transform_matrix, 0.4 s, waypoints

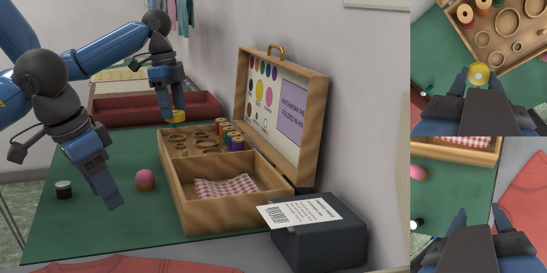R 413 -332 853, 32 12 -94, 34 -94 0, 60. L 583 97 871, 13 -11 -99, -67 -74 0, 49. Base. Camera 453 -1056 1177, 17 94 -31, 98 -19 -3
right matrix: 0.883 0.341 0.322 0.413 0.320 -0.940 0.117 -0.332 0.343 -0.001 -0.939 0.853; gripper: 0.060
left matrix: 0.733 -0.668 0.127 0.583 -0.658 -0.744 -0.114 0.097 0.171 -0.001 -0.985 0.871; gripper: 0.049
base: 0.000 0.000 0.000

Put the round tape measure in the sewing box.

right matrix: 0.883 0.341 0.322 0.413 0.320 -0.940 0.118 -0.333 0.343 -0.001 -0.939 0.853
left matrix: 0.894 -0.418 0.163 0.621 -0.412 -0.909 -0.070 0.007 0.177 -0.005 -0.984 0.874; gripper: 0.039
